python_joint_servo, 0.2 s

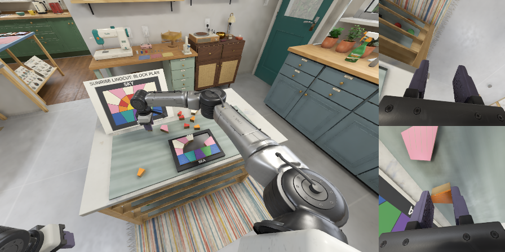R joints 84 45 -90 69 88 -85 -8, 634 -375 810, 0 0 -100, -54 84 0, 32. L joints 82 34 -87 102 83 -90 47, 520 132 821, 0 1 -100, 35 94 1, 42. Torso joints 261. Base. Head -60 47. Camera 199 -69 1330, 34 -59 -74, -87 -50 0
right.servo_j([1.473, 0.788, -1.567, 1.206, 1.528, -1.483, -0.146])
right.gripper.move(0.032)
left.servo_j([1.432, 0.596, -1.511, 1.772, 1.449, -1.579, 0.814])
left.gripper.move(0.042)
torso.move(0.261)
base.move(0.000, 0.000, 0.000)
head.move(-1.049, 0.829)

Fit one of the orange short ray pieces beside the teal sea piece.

right.servo_j([1.491, 0.830, -1.558, 1.289, 1.530, -1.510, -0.018])
right.gripper.move(0.026)
left.servo_j([1.431, 0.595, -1.511, 1.772, 1.449, -1.579, 0.816])
head.move(-1.047, 0.829)
